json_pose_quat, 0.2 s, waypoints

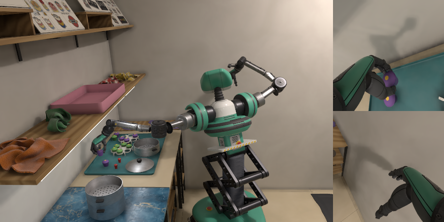R 418 -325 344, 1 0 -100, 100 0 1, 96, tips 15 -12 123, 21 106 124, 4 106 125, -13 107 122, -28 104 102. L 297 835 86, 0 1 -100, -24 -97 -1, 33, tips 15 -21 124, 24 -70 125, 6 -70 125, -10 -40 60, -21 -40 55. Base. Camera -1439 1052 885, 88 -36 -31, -41 -91 -8
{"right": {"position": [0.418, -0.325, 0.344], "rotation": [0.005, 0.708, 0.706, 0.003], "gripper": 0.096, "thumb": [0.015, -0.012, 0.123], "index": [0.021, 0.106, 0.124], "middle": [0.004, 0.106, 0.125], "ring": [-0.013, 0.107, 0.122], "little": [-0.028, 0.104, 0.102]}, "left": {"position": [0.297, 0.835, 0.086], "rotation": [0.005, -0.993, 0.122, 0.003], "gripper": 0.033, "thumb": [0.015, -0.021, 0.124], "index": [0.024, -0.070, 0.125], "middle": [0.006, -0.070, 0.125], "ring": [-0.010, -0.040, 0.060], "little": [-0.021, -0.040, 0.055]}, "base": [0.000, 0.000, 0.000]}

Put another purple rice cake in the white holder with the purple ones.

{"right": {"rotation": [0.004, 0.708, 0.706, 0.003]}, "left": {"position": [0.337, 0.797, 0.086], "rotation": [0.002, -0.992, 0.123, 0.002], "gripper": 0.018, "thumb": [0.016, -0.035, 0.121], "index": [0.023, -0.062, 0.124], "middle": [0.006, -0.064, 0.123], "ring": [-0.010, -0.040, 0.058], "little": [-0.021, -0.040, 0.054]}}
